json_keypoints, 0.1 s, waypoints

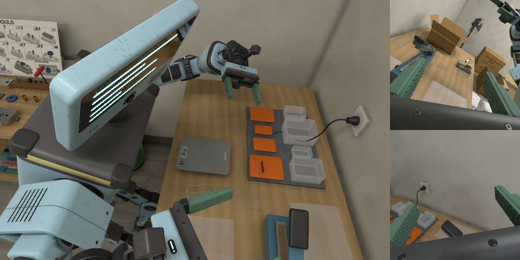R 443 -282 510, 87 48 -7, 48 -84 23, 110. L 472 155 370, 15 -98 -10, -94 -17 30, 83. Base. Camera 384 -406 854, -7 65 -76, 99 11 0
{"right": {"points": [337.9, -339.5, 518.5, 411.2, -226.8, 494.8, 474.2, -336.4, 525.3]}, "left": {"points": [454.8, 272.9, 382.0, 424.3, 146.0, 385.4, 520.6, 163.6, 354.2]}, "base": [0.0, 0.0, 0.000]}

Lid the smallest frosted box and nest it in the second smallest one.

{"right": {"points": [336.5, -339.4, 519.3, 409.9, -226.8, 495.6, 472.7, -336.4, 526.3]}, "left": {"points": [453.5, 291.2, 362.5, 448.7, 164.3, 354.8, 524.3, 191.0, 328.8]}, "base": [-0.6, -0.1, 0.000]}
